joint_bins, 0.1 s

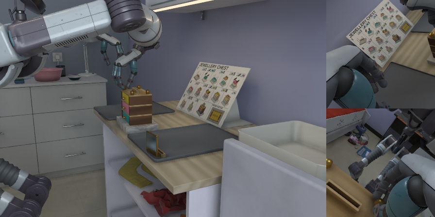R joints 144 6 -104 89 143 -98 -122, 559 139 184, -4 2 -100, -94 -33 4, 7, tips 22 46 152, 34 73 154, 9 73 154. L joints 148 102 -86 137 90 -74 24, 501 412 270, 5 -1 -100, -97 23 -6, 28, tips 22 -34 153, 34 -83 155, 9 -82 154. Torso joints 292. Base. Camera 529 -1208 388, 15 96 -23, 99 -15 0

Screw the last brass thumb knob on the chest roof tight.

129 138 126 137 131 154 159 0 128 129 127 128 128 128 128 128 128 128 128 128 128 128 128 128 61 128 128 128 128 128 128 128 128 128 129 128 128 128
